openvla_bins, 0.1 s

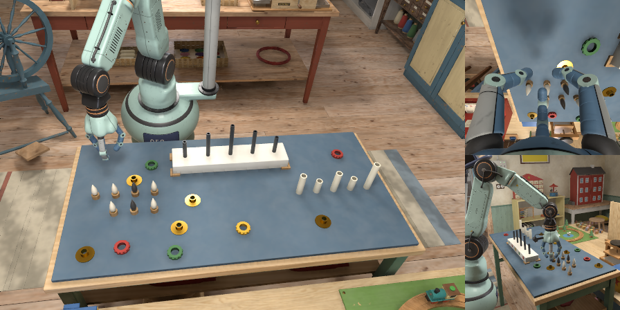R -389 -14 1122, -6 72 69, 93 29 -23, 38, tips 0 -27 146, 23 13 146, -23 13 146. Base. Camera 913, 6 -72 -69

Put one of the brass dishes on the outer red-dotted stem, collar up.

134 127 126 129 120 121 68 128 128 128 128 128 128 128 128 128 128 128 128
